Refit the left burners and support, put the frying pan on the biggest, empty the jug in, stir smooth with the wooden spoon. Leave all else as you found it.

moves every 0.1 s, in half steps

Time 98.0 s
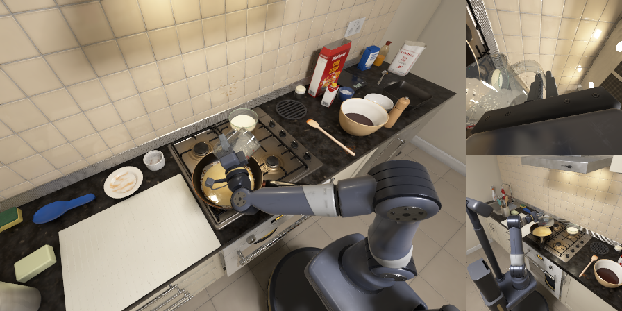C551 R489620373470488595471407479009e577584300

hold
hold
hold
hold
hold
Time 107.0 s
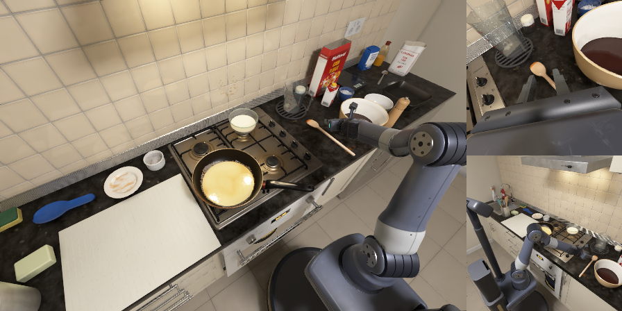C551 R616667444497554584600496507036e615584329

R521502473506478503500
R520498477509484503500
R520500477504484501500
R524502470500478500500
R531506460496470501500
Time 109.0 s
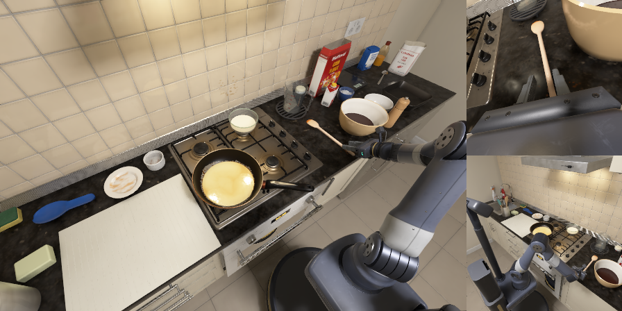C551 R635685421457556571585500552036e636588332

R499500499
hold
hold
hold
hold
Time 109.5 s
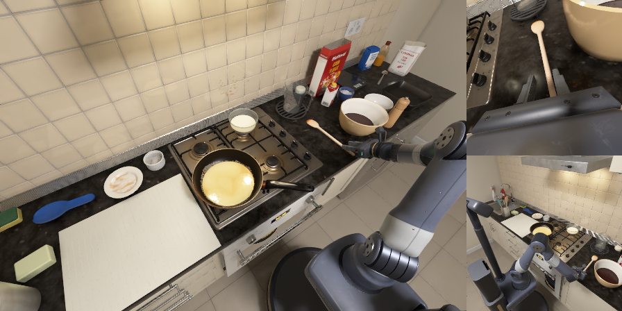C551 R635686421457556571585500552036e636588332

R504500501
R507502501
R510504501
R507504501
R503506500
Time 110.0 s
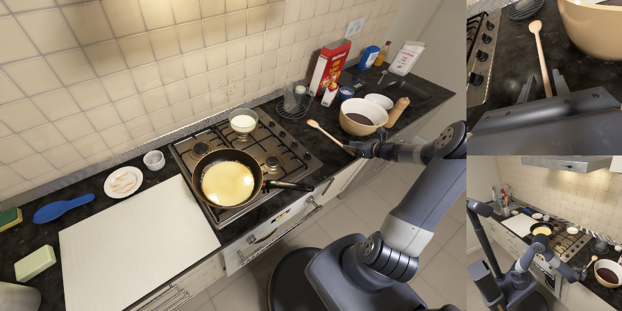C551 R637687422457556571585500552036e637589333

R499508499
R499508499
R499508499
R499508499
R500508500
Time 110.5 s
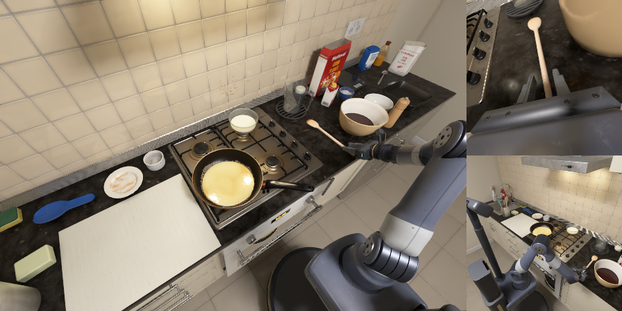C551 R637689422457556571585500552036e638590334

R500508500
R500508500
R499508499
R499508499
R499508499
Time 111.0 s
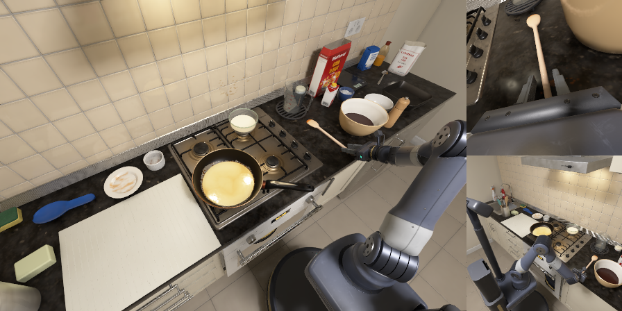C551 R637691422457556571585500552036e638591336

R501508499
R500500500
hold
hold
hold
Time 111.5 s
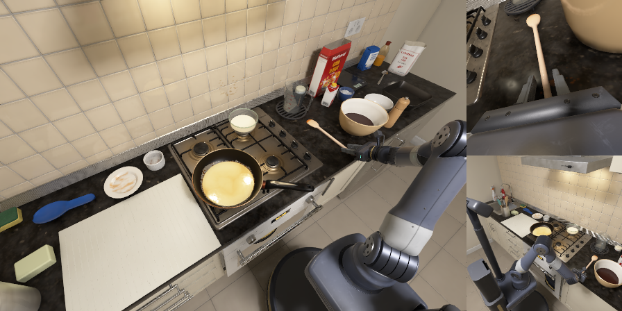C551 R637692422457556571585500552036e639591336

hold
hold
R501498499
R501496499500500500464
hold
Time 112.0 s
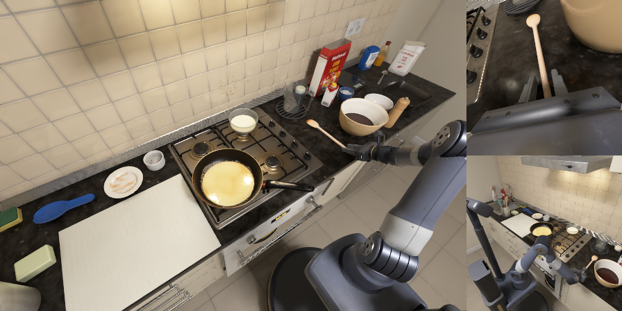C551 R637691422457556571585500552027e639591336

hold
hold
hold
hold
hold
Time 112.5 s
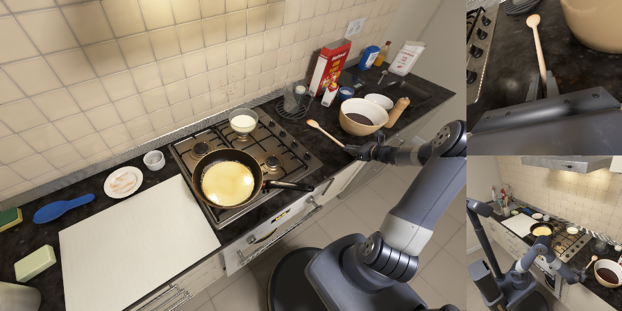C551 R637691422457556571585500552012e639591336

hold
R501478496
R503454489
R500430477500498497500
R491412472499494496500
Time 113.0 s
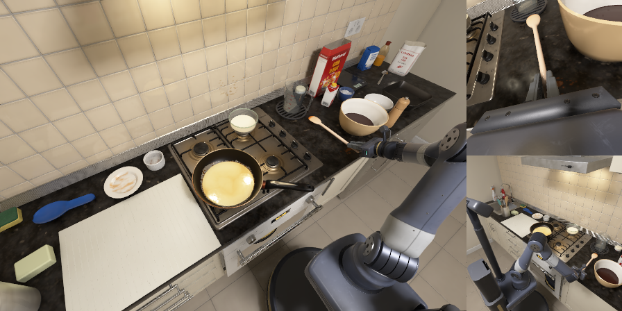C551 R637680419457557570585499553012e635587329

R468412464494490492500
R444422457491488489500
R423436453490484487500
R415448453489482486500
R412450453490482485500
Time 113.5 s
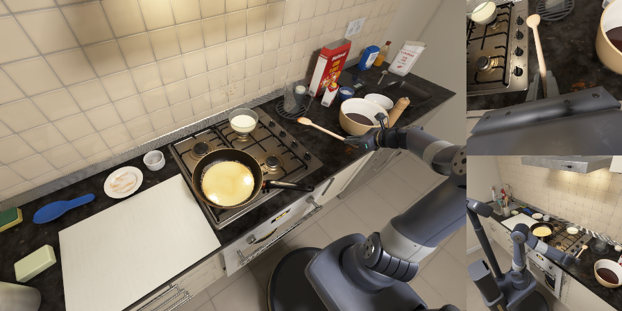C551 R618661407456568559577495564012e621577307

R413450454490482485500
R413450454489480486500
R413452454489480486500
R415450453490482485500
R415450453490482485500
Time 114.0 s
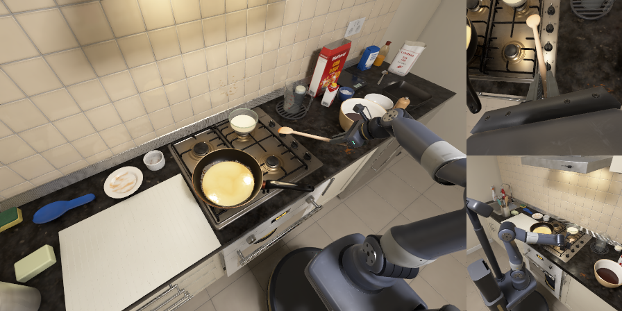C551 R594648394458580544563491577012e614575289

R415450453487482485500
R413450454487482485500
R413450454489482486500
R413450454489482486500
R415450456489482486500
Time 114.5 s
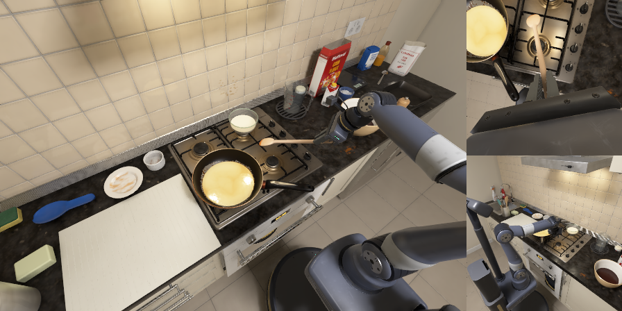C551 R570634381466590528548491587012e616576284

R413448454489480486500
R415450456489480486500
R415450456489482486500
R415450456489482486500
R416450454489482486500
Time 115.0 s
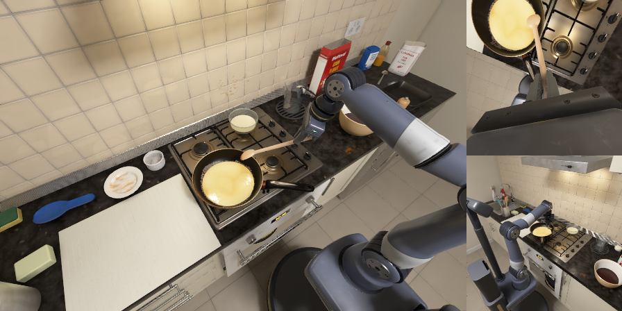C551 R547620368476596513531495595012e613576293

R417452456489482486500
R425456460489484486500
R443464470490488490500
R463476481494492494500
R483488489
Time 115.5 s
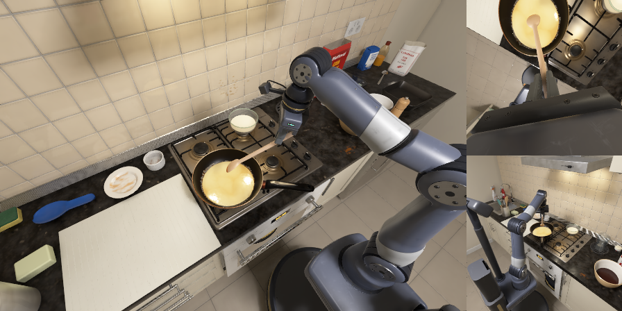C551 R531611359485599503520500598012e600578304

hold
hold
hold
hold
hold
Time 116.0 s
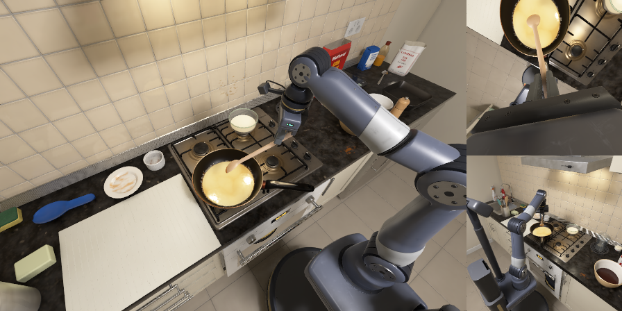C551 R531611359485599503520500598012e600578304

hold
R504498501
hold
hold
hold
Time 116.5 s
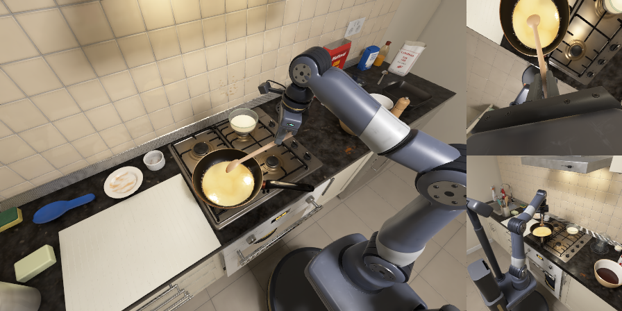C551 R531611359485599503520500598012e600578304

R504524499
R503548497
R504562496
R503564494
R501556490
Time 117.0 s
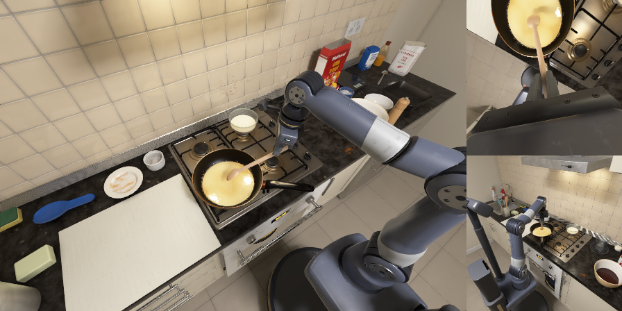C551 R531625358485599503520500598012e602577301

R497542486
R490532482
R481524479
R472518483
R465516491
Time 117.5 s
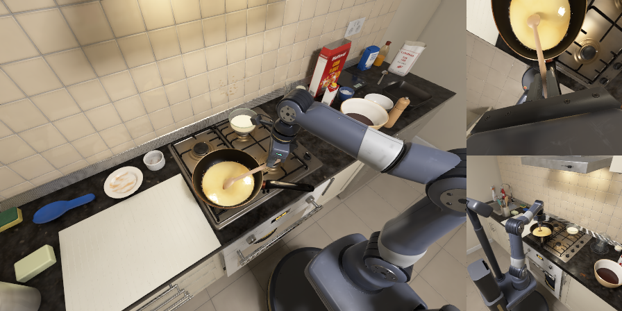C551 R525633353485599503520500598012e602577300

R460514506
R461512517
R465506533
R474502544
R488502555
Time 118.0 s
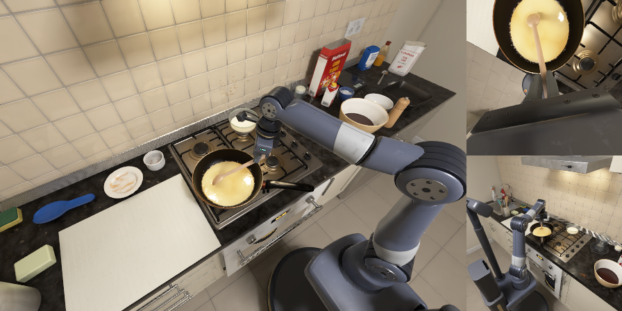C551 R516635361484599503520501598012e592580307

R502500561
R521500559
R535500553
R549498542
R558498529
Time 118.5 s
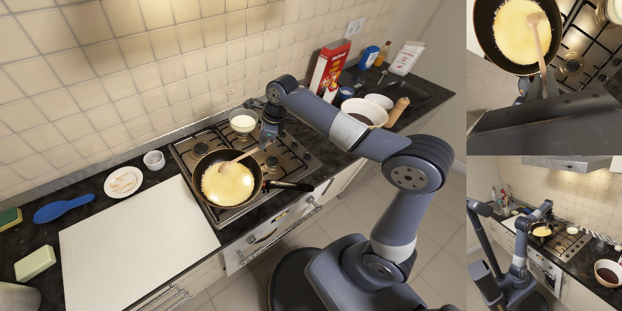C551 R524635376484599503520500598012e591582314

R567498512
R566498498
R563498481
R558498467
R546498453
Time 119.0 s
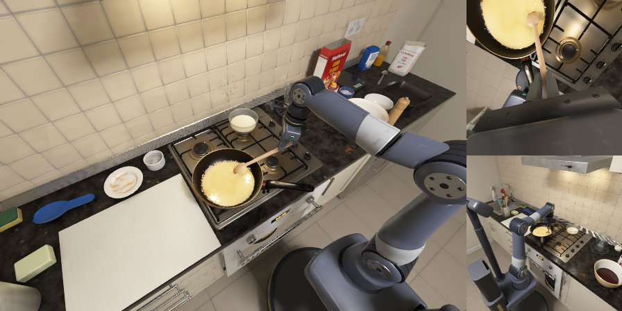C551 R540635372485599503520500598012e601578306

R530498443
R511498438
R492498436
R471498449
R454500467
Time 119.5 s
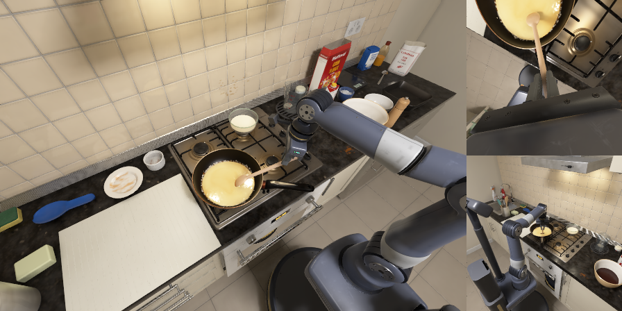C551 R538635357485599504520500598012e608576296

R445500494
R449500520
R472500543
R501500554
R532498548
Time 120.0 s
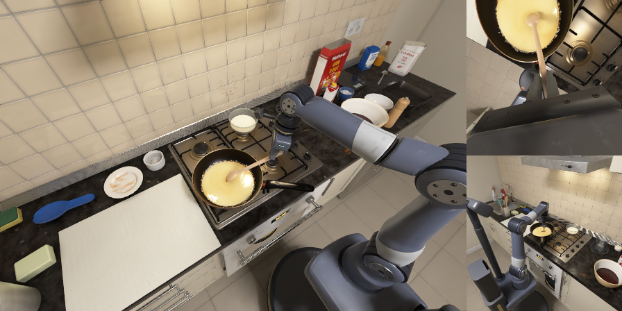C551 R531635365485599503520500598012e600578304

R553498532
R562498505
R563498484
R553498463
R540498450
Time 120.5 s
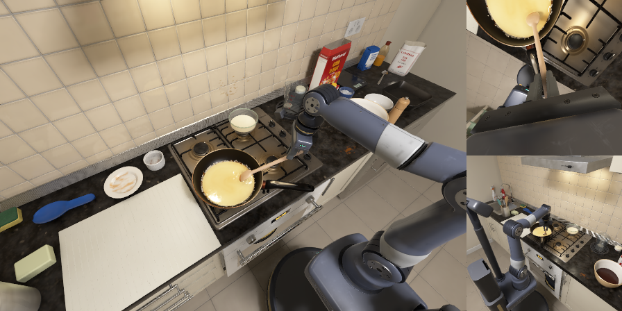C551 R546635362485599503520500598012e608576297

R522498440
R506500436
R489500436
R474498441
R460498452
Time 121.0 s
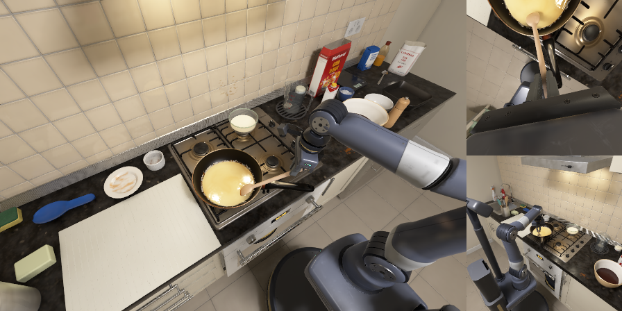C551 R544635345485599504520500598012e616576289

R449500464
R440500481
R438500495
R439500513
R444500529
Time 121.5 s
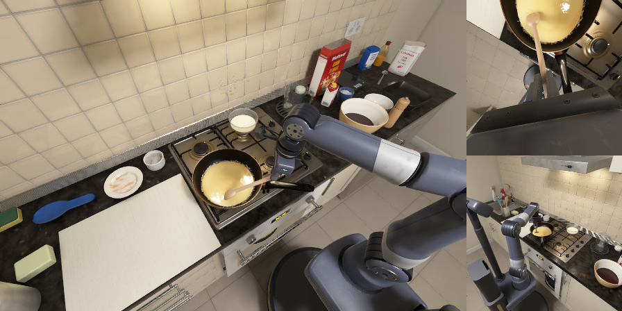C551 R527635344485599503520500598012e608576295

R460500544
R475498557
R499498561
R525500555
R546498533
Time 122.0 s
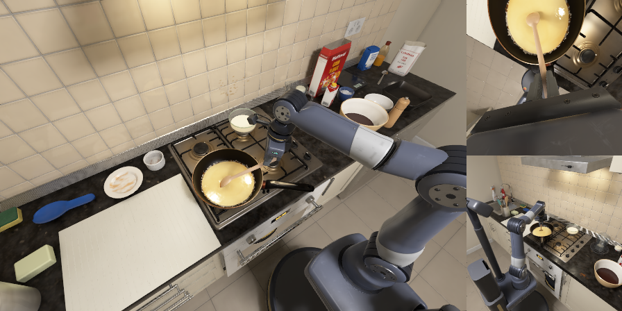C551 R526635358485599503520500598012e599578303

R557498508
R549498475
R531498452
R502498443
R475500448
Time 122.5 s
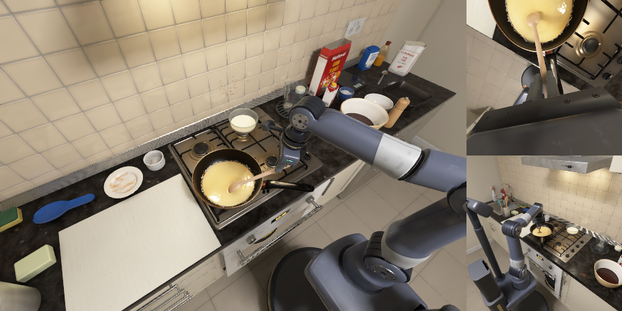C551 R532635349485599503520500598012e608576296

R454500461
R440500478
R438500501
R442500519
R448500536
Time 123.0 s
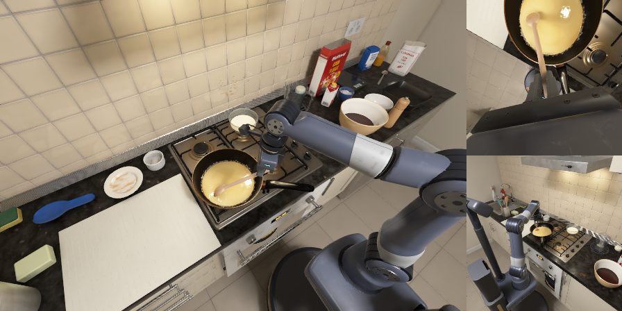C551 R517635347485599503520500598012e598577301

R458498549
R475498560
R491500564
R508500564
R522498561
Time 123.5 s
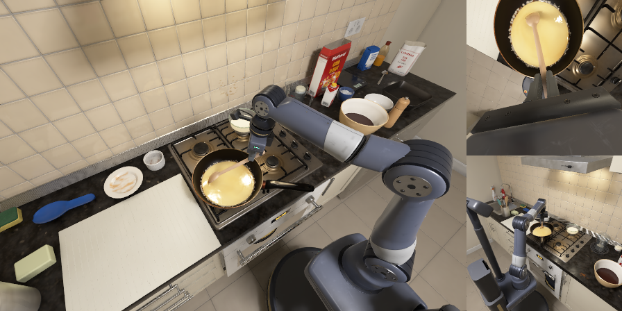C551 R513635364484599503520501598012e589581310

R533498549
R539498538
R526498519
hold
R503500500
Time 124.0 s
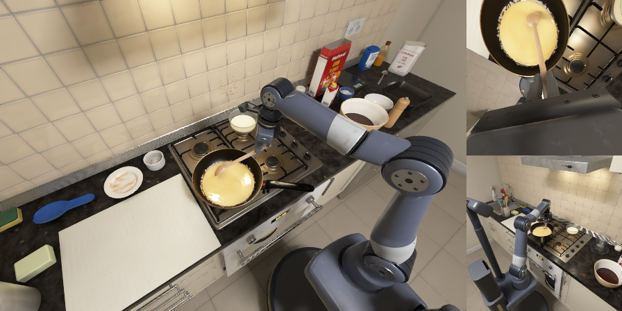C551 R518635371485599503520500598012e590582313

hold
hold
hold
R524498504
R547498507
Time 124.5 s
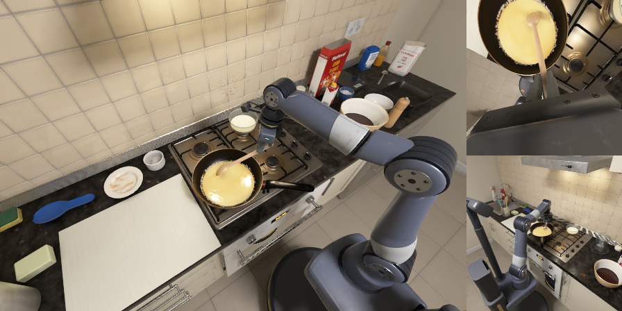C551 R521635371485599503520500598012e591581312

R561498498
R562498482
R550498463
R535498450
R506498445
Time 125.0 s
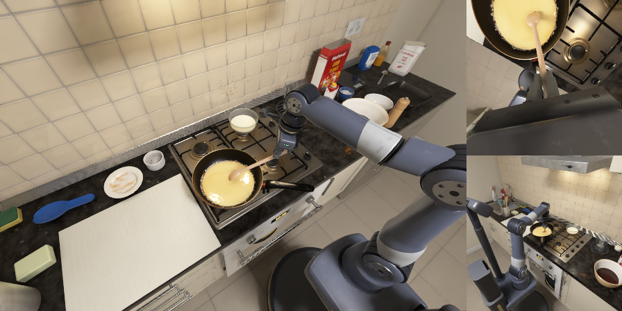C551 R534635363485599504520500598012e602577303

R478498451
R454500472
R446498501
R455500529
R472500551
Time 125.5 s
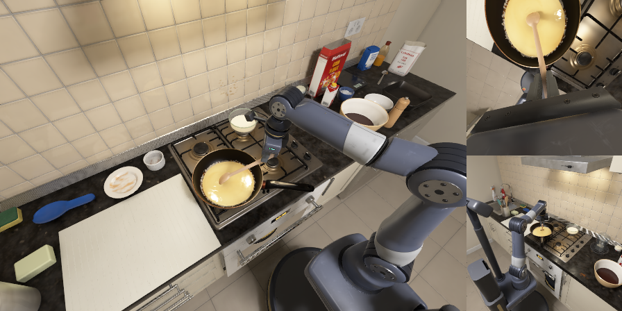C551 R522635362485599503520500598012e597578305

R498500559
R521498559
R542498549
R554498536
R562498519
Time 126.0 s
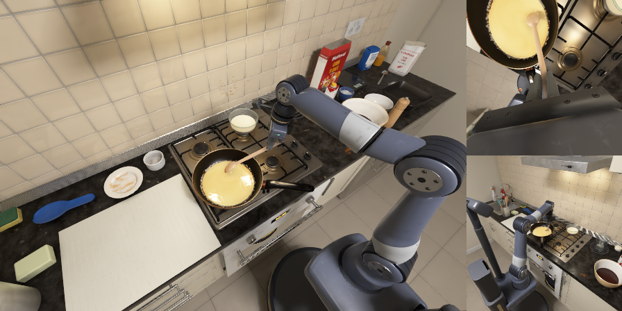C551 R529635375485599503520500598012e595580311

R565498502
R563498484
R560498470
R550498454
R538498444
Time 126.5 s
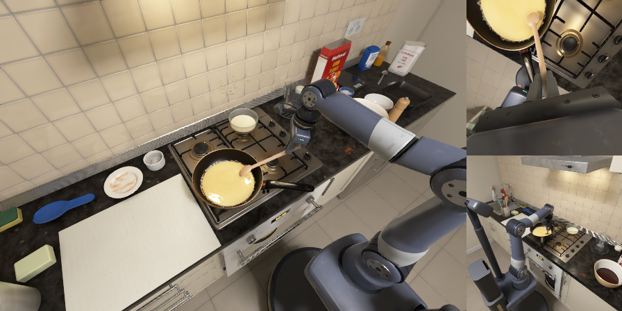C551 R546635368485599504520500598012e606576301

R520498439
R506500436
R488500438
R471498444
R456498457
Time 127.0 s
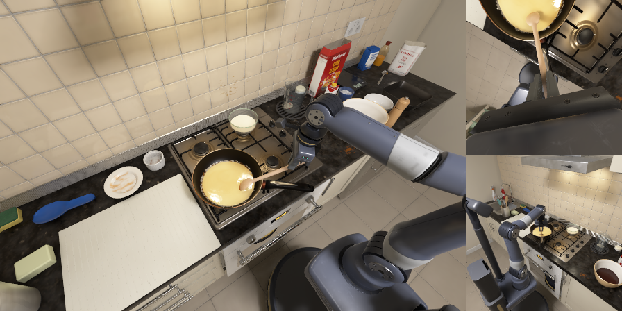C551 R543635352485599503520500598012e613575292

R445498474
R441500498
R444500518
R461500540
R487500554
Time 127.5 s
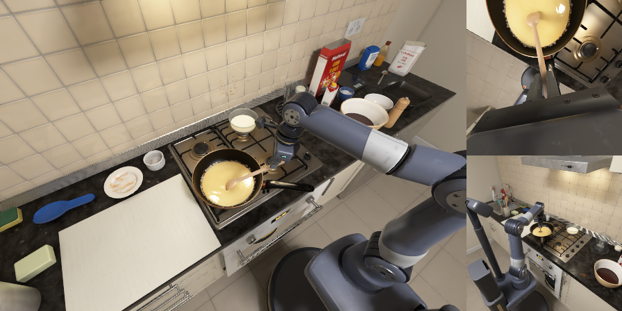C551 R529635355485599503520500598012e604576299

R518500551
R544498538
R559498508
R559498479
R545498457
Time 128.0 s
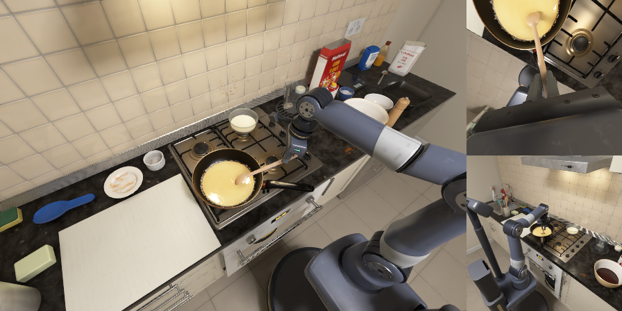C551 R541635359484599503520500598012e608576297

R526498445
R505498438
R488498438
R468500447
R454500455
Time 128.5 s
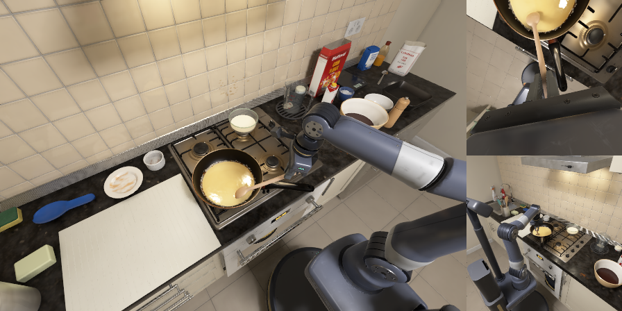C551 R538635343485599503520500598012e615575290

R444500471
R439500485
R438500504500498500500
R439498516
R445498533
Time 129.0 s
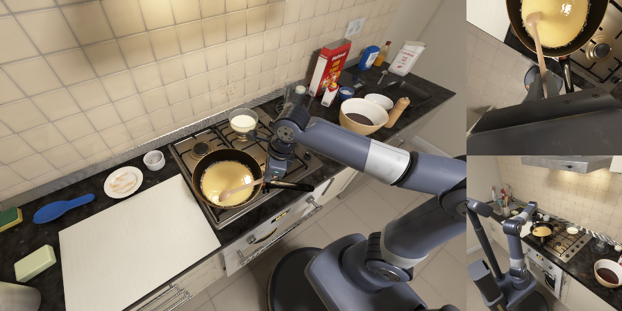C551 R522635342486599503519500598012e604576297

R457500547
R471500558
R488500561
R509500562
R528498558
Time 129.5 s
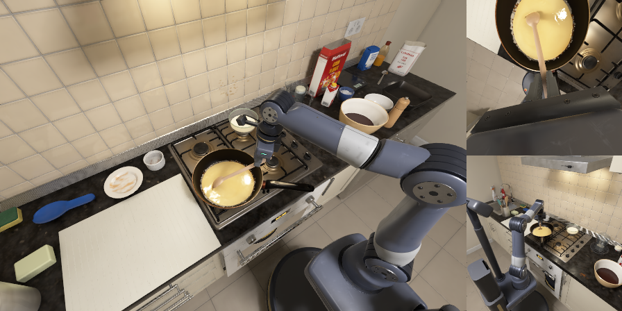C551 R517635358485599503519500598012e594579305

R544498543
R555498523
R559498494
R551498468
R525498452
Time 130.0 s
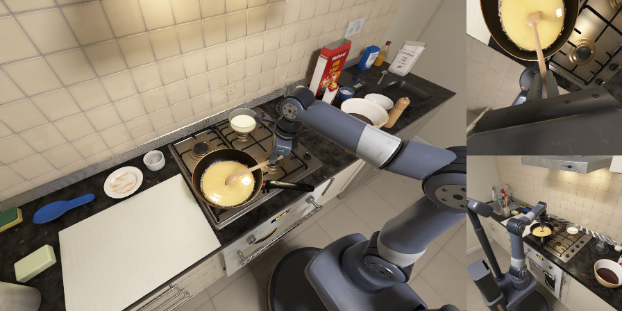C551 R530635358485599503519499598012e602577302

R494498446
R464498459
R446500478
R441500504
R447500526
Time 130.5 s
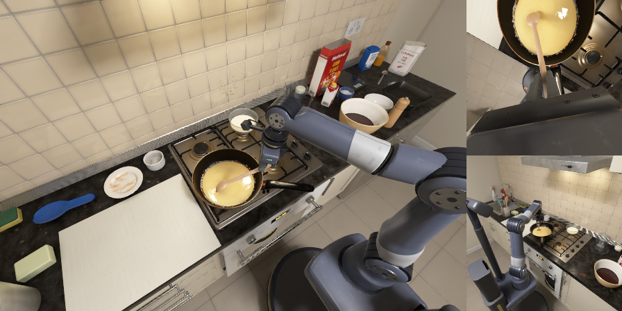C551 R518635352485599503519500598012e598578302

R458500546
R472500557
R491500564
R508498564
R526498559
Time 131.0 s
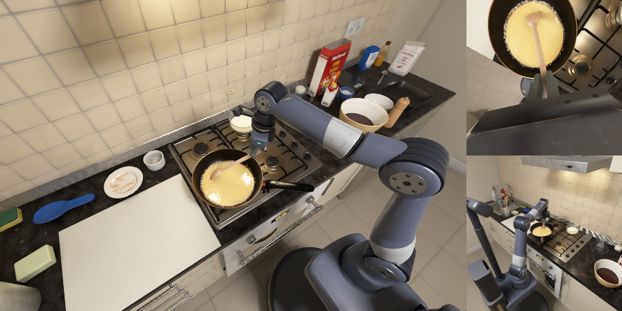C551 R514635368485599503519500598012e588582312

R539500552
R553498540
R561498529
R561496512500502500500
R555498501
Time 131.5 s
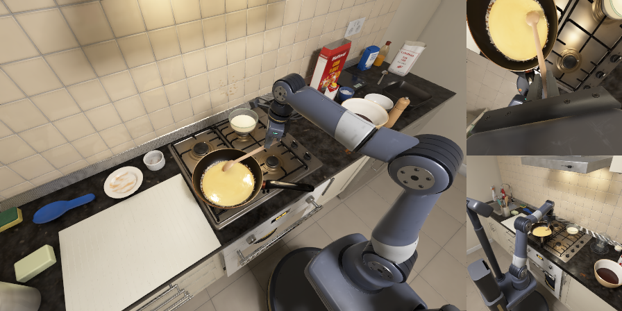C551 R529635376485599503520500598012e593581313

R534498497500500500500
hold
hold
hold
hold
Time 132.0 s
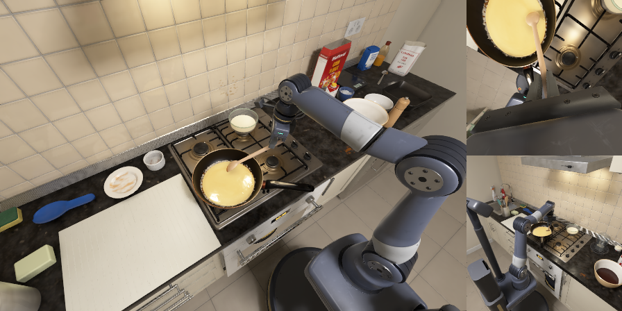C551 R531635376485599503520500598012e596580311

hold
hold
hold
hold
R522500488
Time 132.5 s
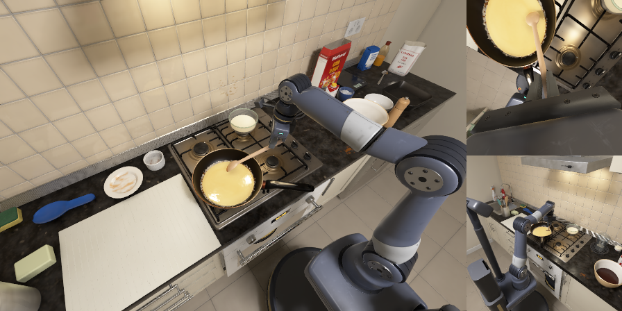C551 R531635376485599503520500598012e596580311

R541498475
R546496458
R535498447
R515498439
R495498439
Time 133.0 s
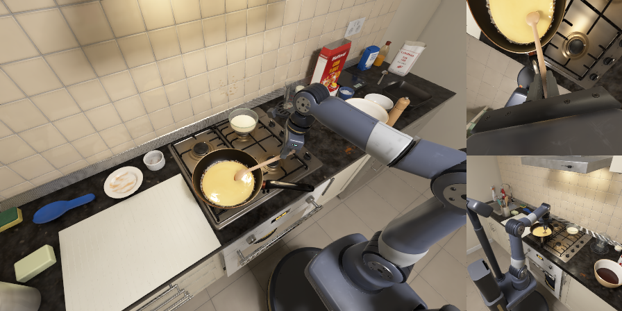C551 R539635363485599503520500598012e605576301

R471500452
R453498471
R448500502
R455500529
R481500548
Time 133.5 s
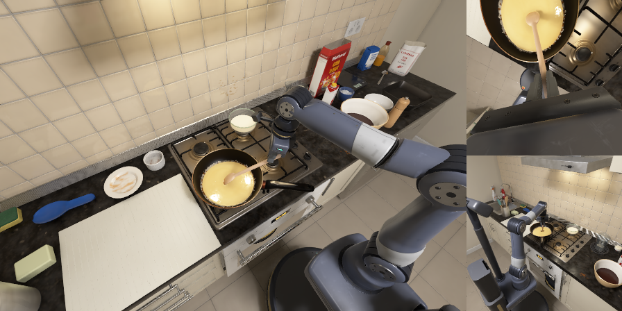C551 R527635362485599503519500598012e600577303

R506498556
R535498548
R553500532
R562498511
R565498494
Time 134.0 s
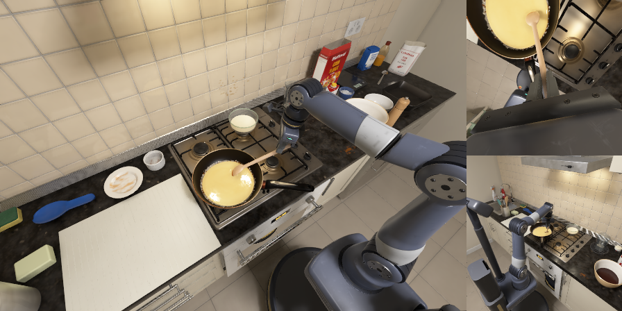C551 R539635370485599503519500598012e601578306

R560498472
R550498457
R536498446
R523498439
R505498435
